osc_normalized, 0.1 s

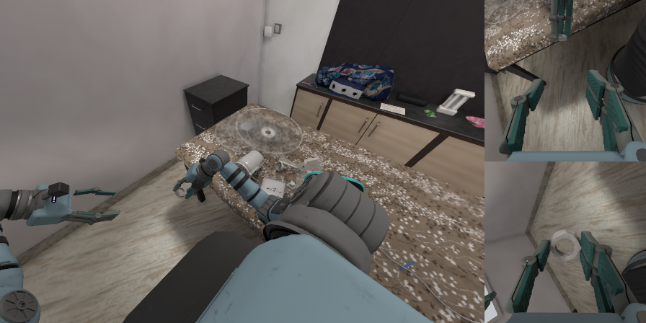R 482 -173 140, 50 48 -72, -54 -47 -69, 44. L 528 23 254, -11 -63 -77, -88 42 -22, 63. Camera 72 -60 702, 43 -51 -74, -76 -65 0

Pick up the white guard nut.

[0.038, 0.139, 0.051, -0.014, -0.062, 0.098, 0.42, 0.000, 0.000, 0.000, 0.000, 0.000, 0.000, -0.05]
